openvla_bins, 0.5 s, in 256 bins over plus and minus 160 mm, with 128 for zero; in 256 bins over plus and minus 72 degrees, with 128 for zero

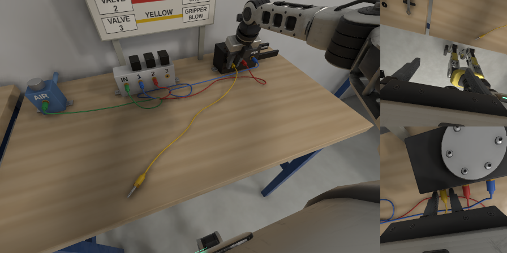R 169 -248 682, -10 38 92, 94 -27 21, 26. L -315 68 52, 0 62 78, 94 -27 21, 110. Base. Head -20 52. Camera 434, 0 -62 -78

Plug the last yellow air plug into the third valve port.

130 127 119 128 128 128 61 128 128 128 128 128 128 255 128 128 128 128 128
